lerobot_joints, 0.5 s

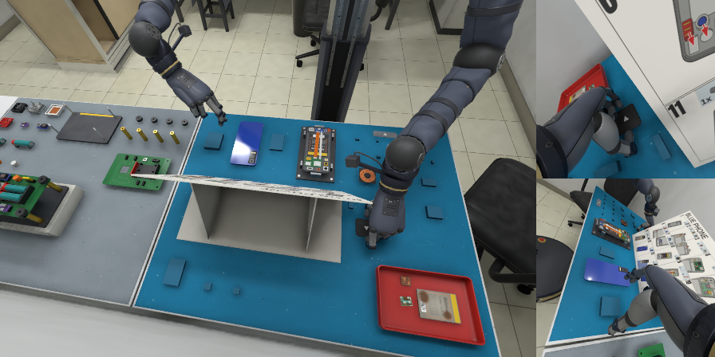R joints -17 53 2 107 85 -69 -68, 353 -332 113, 0 1 -100, 29 96 1, 94, tips 15 -8 124, 24 101 126, 6 102 125, -10 40 66, -21 39 60. L joints 13 17 -33 83 0 -55 44, 539 158 -2, 0 -7 -100, -99 -12 1, 31, tips 15 -15 107, 16 -78 108, 6 -44 74, -10 -41 66, -22 -39 59. Torso joints 843. Base. Camera 803 6 649, -46 -18 -87, -27 96 -5
{"right_j1.pos": -16.7, "right_j2.pos": 52.9, "right_j3.pos": 1.7, "right_j4.pos": 107.0, "right_j5.pos": 85.4, "right_j6.pos": -68.6, "right_j7.pos": -68.5, "right_grip.pos": 98, "right_thumb_x.pos": 14.6, "right_thumb_y.pos": -8.1, "right_thumb_z.pos": 124.2, "right_index_x.pos": 23.8, "right_index_y.pos": 101.0, "right_index_z.pos": 125.6, "right_middle_x.pos": 6.1, "right_middle_y.pos": 101.7, "right_middle_z.pos": 125.5, "right_ring_x.pos": -9.8, "right_ring_y.pos": 40.5, "right_ring_z.pos": 66.0, "right_little_x.pos": -21.5, "right_little_y.pos": 38.7, "right_little_z.pos": 59.7, "left_j1.pos": 13.2, "left_j2.pos": 17.4, "left_j3.pos": -32.5, "left_j4.pos": 82.9, "left_j5.pos": 0.4, "left_j6.pos": -54.5, "left_j7.pos": 44.0, "left_grip.pos": 32, "left_thumb_x.pos": 15.5, "left_thumb_y.pos": -15.3, "left_thumb_z.pos": 107.3, "left_index_x.pos": 15.8, "left_index_y.pos": -78.4, "left_index_z.pos": 107.5, "left_middle_x.pos": 5.9, "left_middle_y.pos": -43.8, "left_middle_z.pos": 74.3, "left_ring_x.pos": -9.6, "left_ring_y.pos": -40.6, "left_ring_z.pos": 66.4, "left_little_x.pos": -21.5, "left_little_y.pos": -39.3, "left_little_z.pos": 59.2, "t1.pos": 843.4, "forward.pos": 0.0, "left.pos": 0.0, "turn_left.pos": 0.0}

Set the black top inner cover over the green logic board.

{"right_j1.pos": -16.7, "right_j2.pos": 52.9, "right_j3.pos": 1.8, "right_j4.pos": 107.0, "right_j5.pos": 85.4, "right_j6.pos": -68.6, "right_j7.pos": -68.5, "right_grip.pos": 99, "right_thumb_x.pos": 14.6, "right_thumb_y.pos": -8.7, "right_thumb_z.pos": 124.0, "right_index_x.pos": 23.8, "right_index_y.pos": 101.1, "right_index_z.pos": 125.8, "right_middle_x.pos": 6.0, "right_middle_y.pos": 101.7, "right_middle_z.pos": 125.5, "right_ring_x.pos": -9.8, "right_ring_y.pos": 40.5, "right_ring_z.pos": 66.2, "right_little_x.pos": -21.3, "right_little_y.pos": 38.7, "right_little_z.pos": 59.7, "left_j1.pos": 13.2, "left_j2.pos": 17.7, "left_j3.pos": -32.4, "left_j4.pos": 83.0, "left_j5.pos": 1.1, "left_j6.pos": -54.4, "left_j7.pos": 43.8, "left_grip.pos": 24, "left_thumb_x.pos": 16.5, "left_thumb_y.pos": -20.3, "left_thumb_z.pos": 106.3, "left_index_x.pos": 16.8, "left_index_y.pos": -73.4, "left_index_z.pos": 107.5, "left_middle_x.pos": 5.9, "left_middle_y.pos": -43.8, "left_middle_z.pos": 74.3, "left_ring_x.pos": -9.6, "left_ring_y.pos": -40.6, "left_ring_z.pos": 66.6, "left_little_x.pos": -21.2, "left_little_y.pos": -39.4, "left_little_z.pos": 58.9, "t1.pos": 843.4, "forward.pos": 0.0, "left.pos": 0.0, "turn_left.pos": 0.0}
